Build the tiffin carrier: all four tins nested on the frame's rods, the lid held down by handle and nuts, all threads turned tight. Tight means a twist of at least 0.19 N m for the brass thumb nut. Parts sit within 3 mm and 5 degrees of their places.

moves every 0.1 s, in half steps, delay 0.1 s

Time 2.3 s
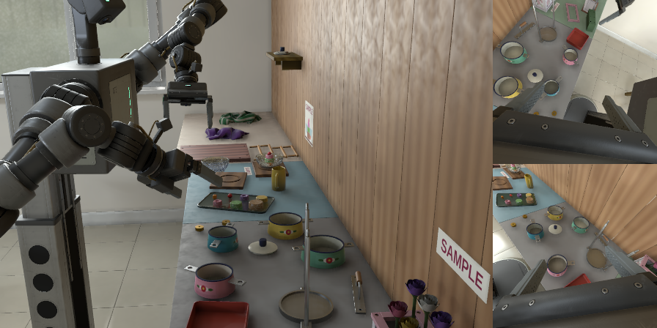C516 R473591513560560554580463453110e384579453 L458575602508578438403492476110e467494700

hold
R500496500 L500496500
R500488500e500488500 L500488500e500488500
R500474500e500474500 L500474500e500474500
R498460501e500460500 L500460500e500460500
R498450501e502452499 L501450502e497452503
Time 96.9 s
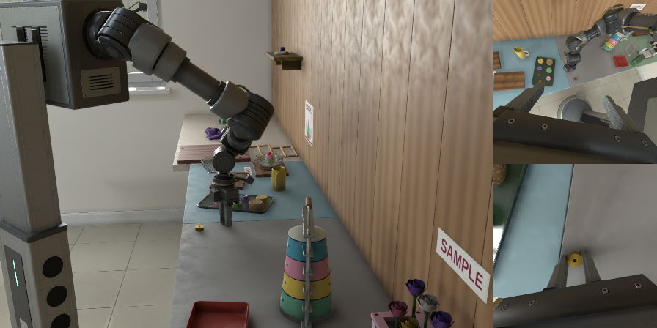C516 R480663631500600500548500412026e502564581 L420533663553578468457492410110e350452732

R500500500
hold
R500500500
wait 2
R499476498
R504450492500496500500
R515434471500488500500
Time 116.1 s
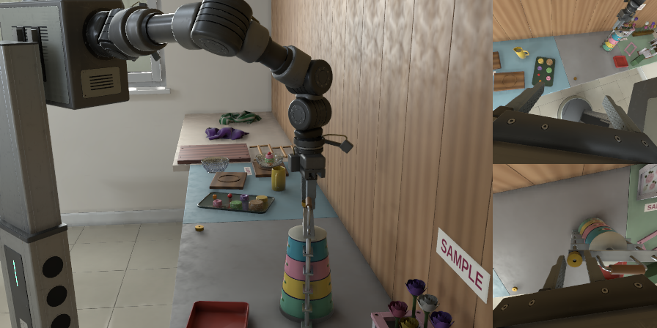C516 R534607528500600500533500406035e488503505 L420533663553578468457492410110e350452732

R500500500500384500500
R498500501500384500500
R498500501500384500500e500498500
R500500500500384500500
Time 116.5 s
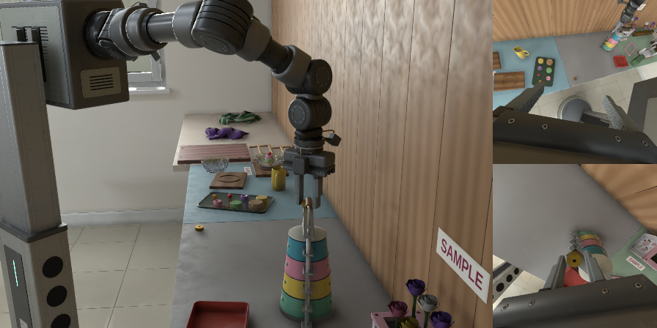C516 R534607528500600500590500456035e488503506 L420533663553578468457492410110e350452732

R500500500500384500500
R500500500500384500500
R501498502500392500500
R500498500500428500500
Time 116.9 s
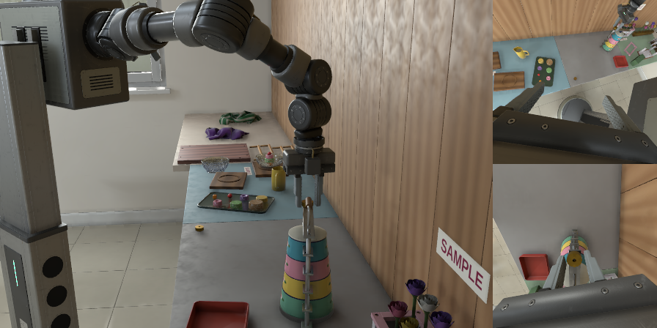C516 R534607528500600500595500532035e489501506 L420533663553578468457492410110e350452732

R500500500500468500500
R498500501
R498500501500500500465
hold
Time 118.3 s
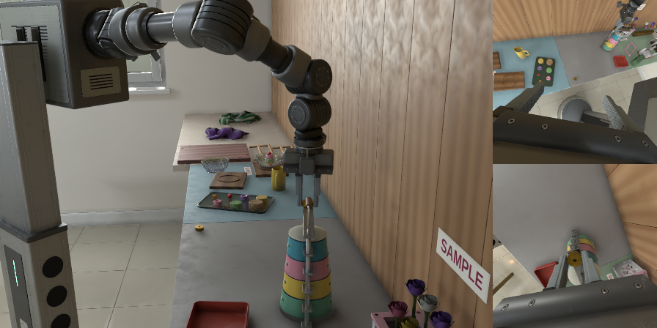C516 R534607528500600500592500461026e488503505 L420533663553578468457492410110e350452732

R500500500500614500500
R500500500499616498500
R502500499499616498500e496510495
R502500499499618498500
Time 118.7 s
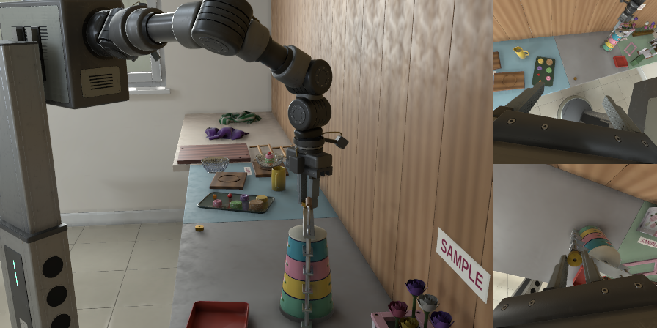C516 R534607528500600500538500407026e488504505 L420533663553578468457492410110e350452732

R502498499499616498500
R500498500499614498500
R500498500500616500500
R500498500500616500500
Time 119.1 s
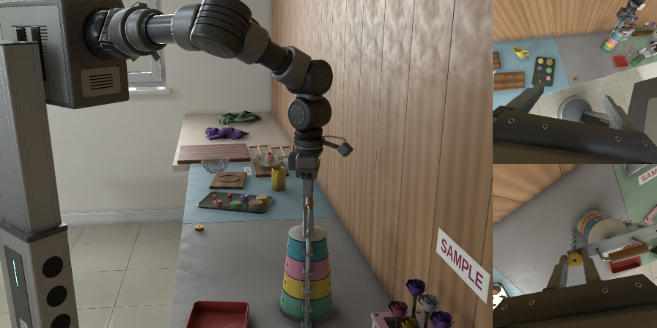C516 R534607528500600500461500408026e487505505 L420533663553578468457492410110e350452732

R500498500500616500500e496510495
R500498500500616500500
R500498500500616500500
R500498500498616501500
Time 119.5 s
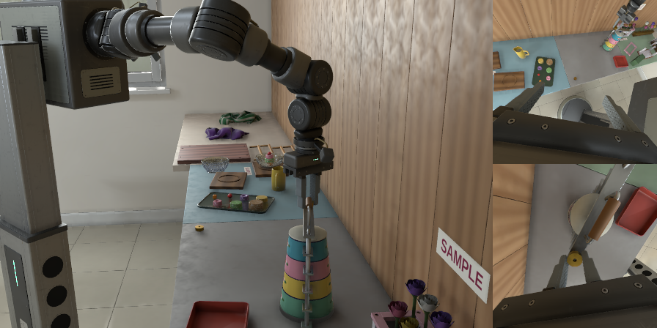C516 R534607528500600501408500462026e487506504 L420533663553578468457492410110e350452732

R500498500498618501500
R500498500500618500500
R500498500500616500500e496510495
R500498500500616500500
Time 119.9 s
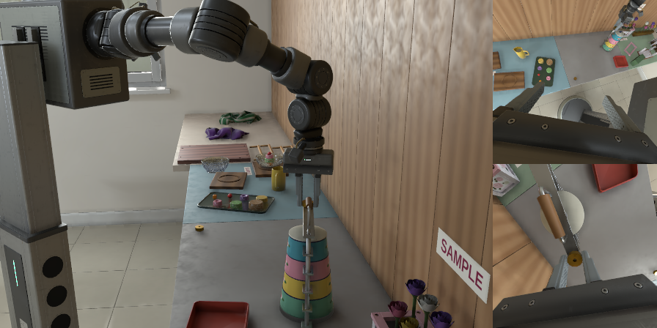C516 R534607528500600500408500539026e486507504 L420533663553578468457492410110e350452732

R500498500500616500500
R500498500500616500500
R500498500500616500500
R500498500500616500500
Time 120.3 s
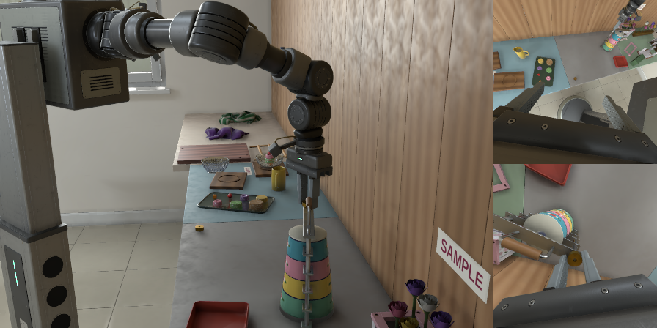C516 R534607528500600500463500593026e486508503 L420533663553578468457492410110e350452732

R498498501500616500500e499510496
R498498501500616500500
R498498501500616500500
R498498501500610500500
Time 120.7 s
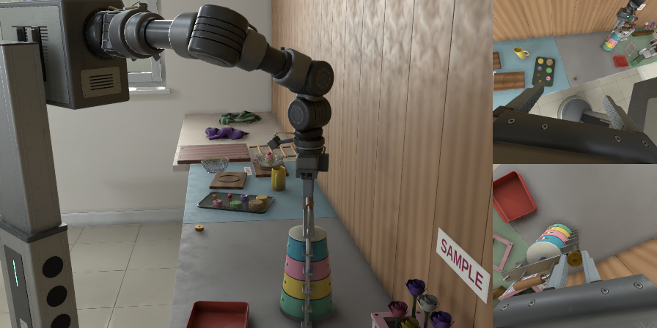C516 R534607528500600500539500592026e486509503 L420533663553578468457492410110e350452732

R498498501500574500500
R498498501500532500510
R498500501500506500509
hold
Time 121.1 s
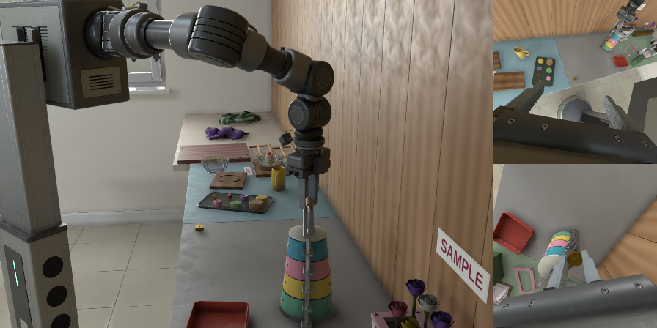C516 R534607528500600500567500574033e486510503 L420533663553578468457492410110e350452732

hold
hold
hold
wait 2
R500500500500456500500
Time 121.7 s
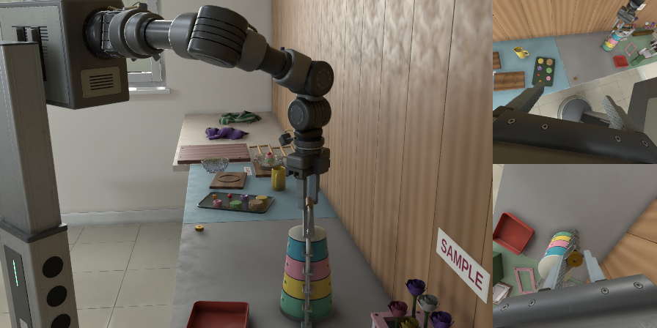C516 R534607528500600500567500575035e486510503 L420533663553578468457492410110e350452732

R500500500500412500500e502500499
R500498500500388500500
R500498500500386500500
R499500498500384500500
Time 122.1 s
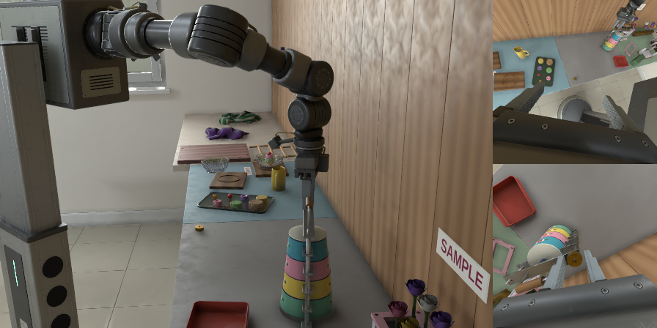C516 R534607528500600500507500600035e486509503 L420533663553578468457492410110e350452732

R500500500500384500500
R500500500500382500500e502498499
R498500501500382500500
R500500500500384500500
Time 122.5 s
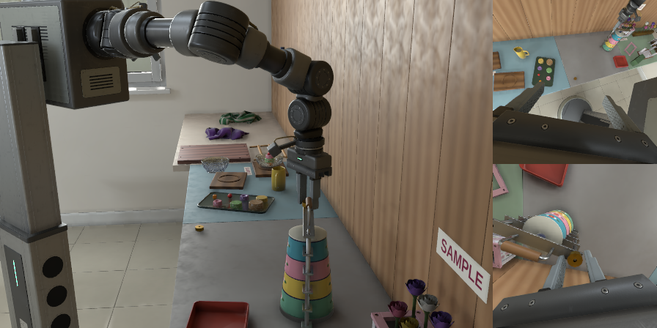C516 R534607528500600500434500575035e486508503 L420533663553578468457492410110e350452732

R500500500500384500500
R500498500500384500500
R498498501500386500500
R498498501500384500500e499500498
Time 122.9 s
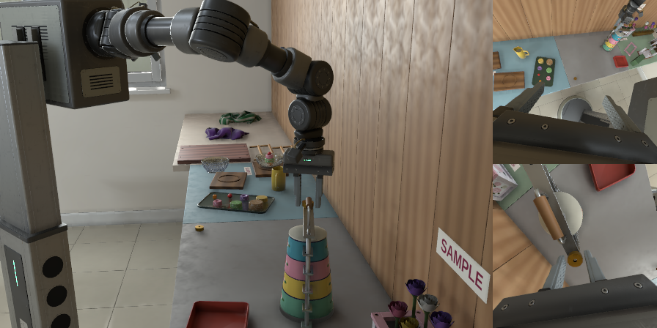C516 R534607528500600500400500506035e487506504 L420533663553578468457492410110e350452732

R500500500500384500500
R502500499499384498500
R500500500499384498500
R500500500500384500500
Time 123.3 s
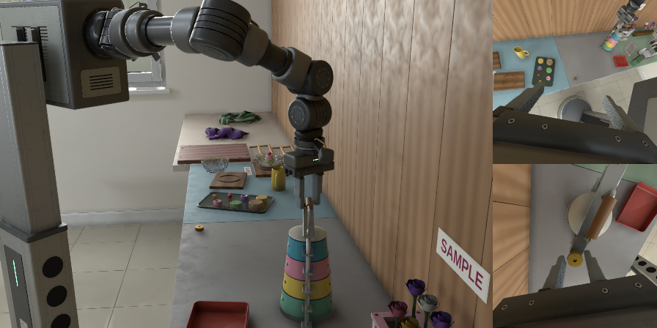C516 R534607528500600500425500434035e487506504 L420533663553578468457492410110e350452732

R500498500500384500500
R500500500500384500500
R498500501500384500500e500498500
R498500501500384500500
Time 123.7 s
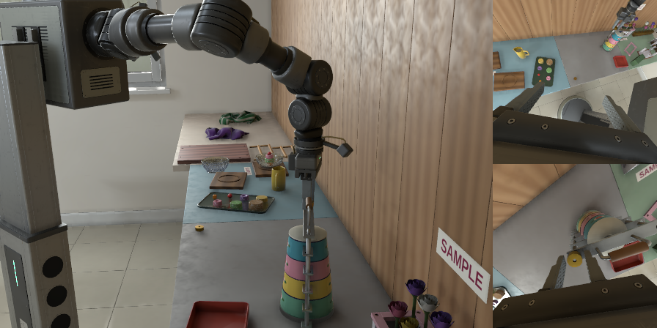C516 R534607528500600500494500400035e488504505 L420533663553578468457492410110e350452732

R500498500500384500500
R500498500500384500500
R500500500500384500500
R498500501500384500500e500496500
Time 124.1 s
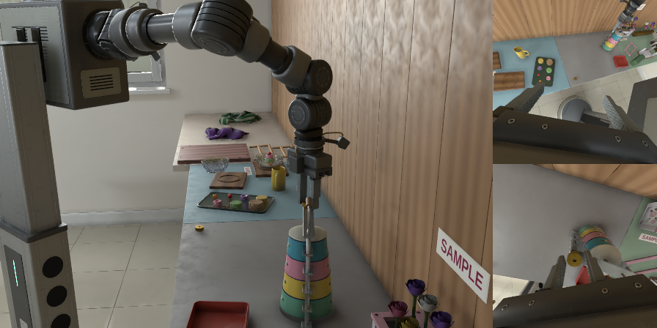C516 R534607528500600500566500425035e488503505 L420533663553578468457492410110e350452732

R500500500500384500500
R500500500500386500500
R500500500500384500500
R498498501500382500500e500498500
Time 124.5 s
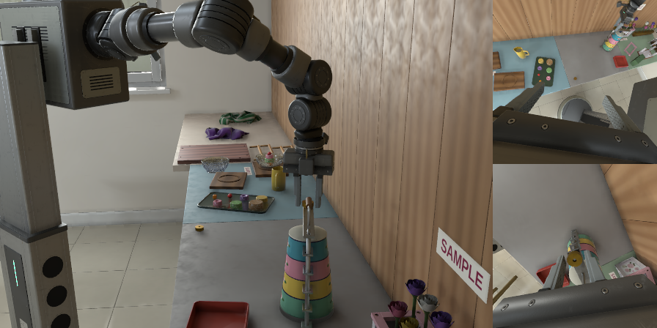C516 R534607528500600500600500494035e489502506 L420533663553578468457492410110e350452732

R498498501500392500500
R500500500500428500500
R500500500500468500500
hold
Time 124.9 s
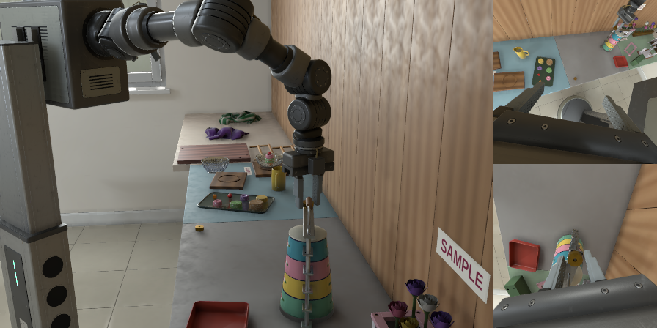C516 R534607528500600500590500544035e489502506 L420533663553578468457492410110e350452732

R500500500500500500465
hold
hold
hold
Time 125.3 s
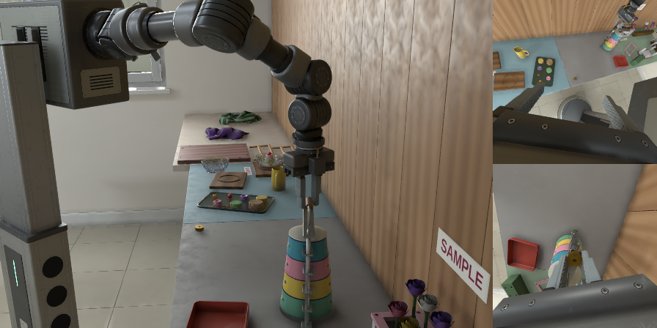C516 R534607528500600500590500545025e489502506 L420533663553578468457492410110e350452732

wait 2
R500504500
R499510498500508500500
R499510498500544500500
R499512498500584500500
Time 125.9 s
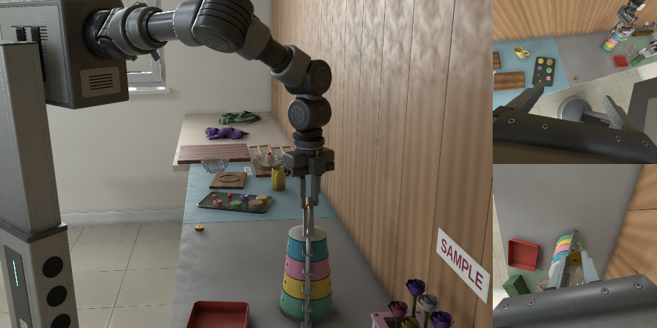C516 R534607528500600500594500535025e489502506 L419533663553578468457492410110e350452732

R499512498500608500500
R499512498500616500500
R499512498500618500500
R499510498500616500500e499512498
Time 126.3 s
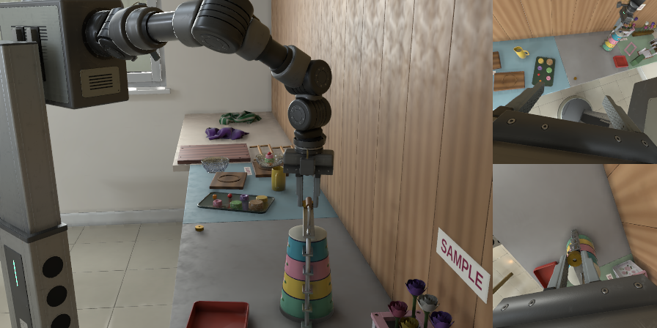C516 R534607528500600500593500462025e489502506 L419533663553578468457492410110e350452732

R499510498500618500500e496514495
R499510498500618500500
R499510498500616500500
R499510498500618500500
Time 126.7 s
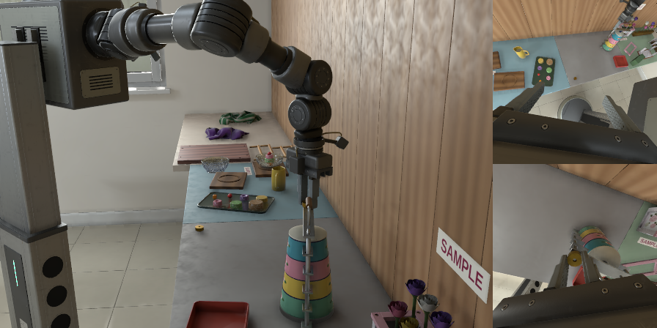C516 R534607528500600500539500408025e488504505 L419533663553578468457492410110e350452732

R499510498500618500500
R499510498500618500500
R499510498500616500500
R499510498500618500500e499512498
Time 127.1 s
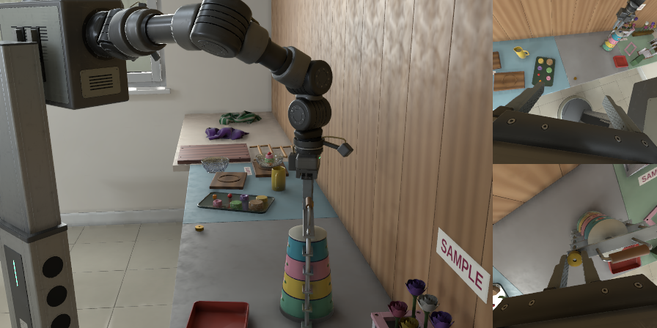C516 R534607528500600500462500408025e488505505 L419533663553578468457492410110e350452732

R499510498500618500500e496512495
R499510498500618500500e496510495
R499510498500616500500
R499510498500618500500
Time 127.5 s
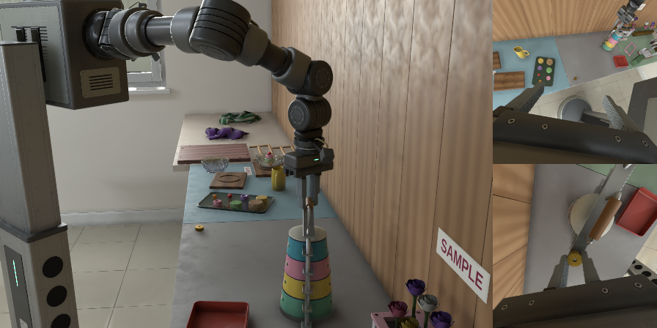C516 R534607528500600500408500462025e487506504 L419533663553578468457492410110e350453732

R499510498500618500500
R499510496500618500500
R499510496500616500500
R499510496500618500500e499510498
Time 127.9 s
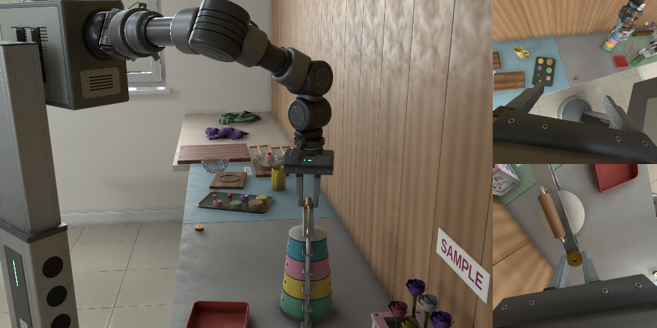C516 R534607528500600500408500538025e487507504 L420533663553578468457492410110e350453732

R499510496500618500500e497512497
R501502497500500500500
hold
hold
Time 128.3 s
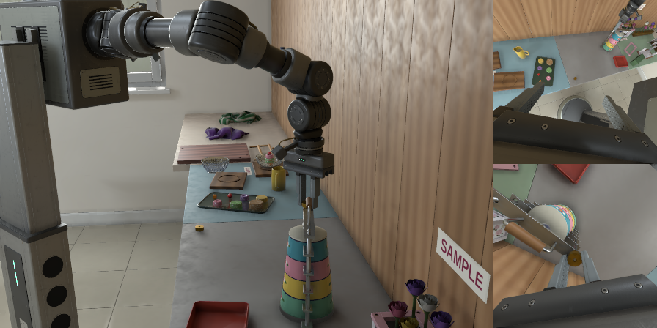C516 R534607527500600500418500557025e487507504 L420533663553578468457492410110e350452732

hold
hold
hold
R503508503
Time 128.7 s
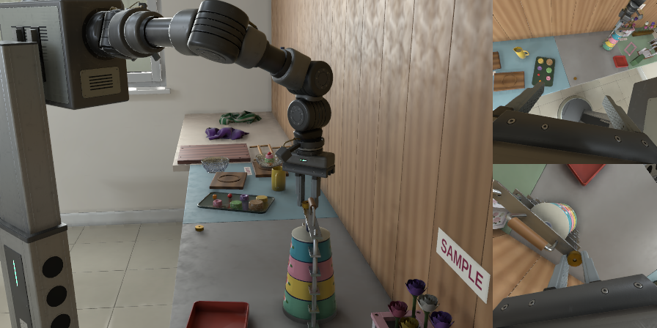C516 R534607527500600500417500555025e486507503 L420533663553578468457492410110e350452732

R503512503500502500500
R503514503500516500500
R503514503500530500500
R503514503500526500500
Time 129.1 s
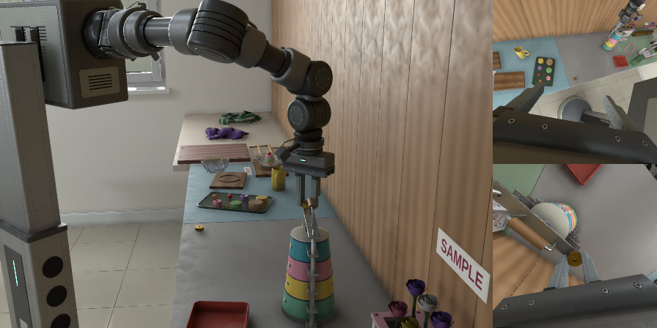C516 R534607527500600500422500563025e487507504 L419533663553578468457492410110e350452732

hold
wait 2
R502516499
R502516499501506502500
R502518499501522502500
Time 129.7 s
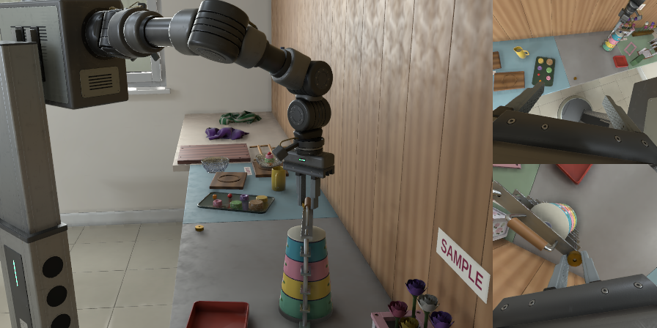C516 R534607527500600500425500566025e487508504 L419533663553578468457492410110e350452732

R502518499501538502500
R502518499501532502500
hold
hold
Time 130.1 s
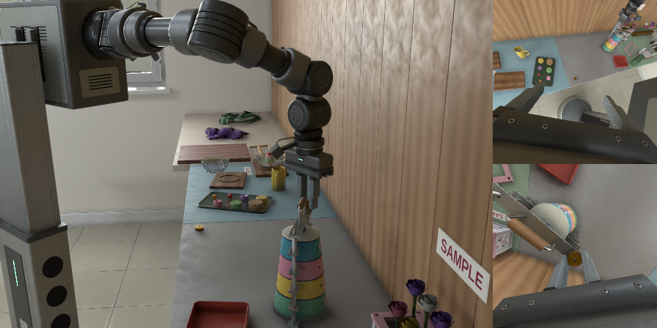C516 R534607527500600500438500578025e487508504 L419533663553578468457492410110e350452732

hold
R503510501
R503502501500502500513
hold
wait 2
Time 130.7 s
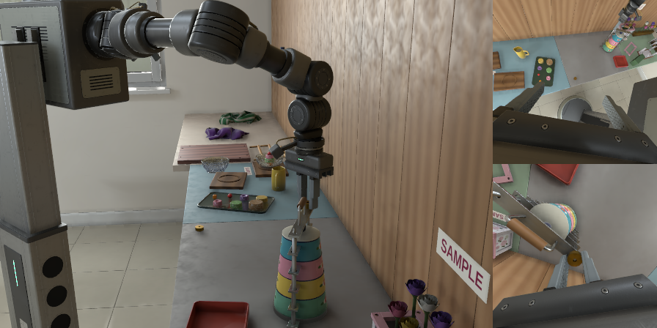C516 R534608527500600500438500579037e487508504 L420533662553578468457492410110e350452732

R496494501
R496470501
R498446501
R496424506502496499500
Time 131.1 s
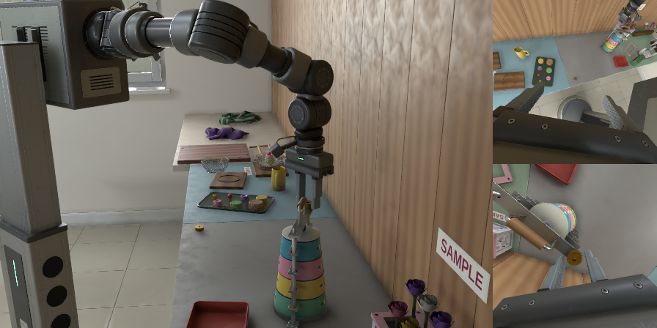C516 R534604528500600500438500579038e485506503 L420533663553578468457492410110e350452732

R486418518501492502500e482468487
R464438546500482500500e490458497
R442470573498474501504e500460504
R428500593500466500500e508480510
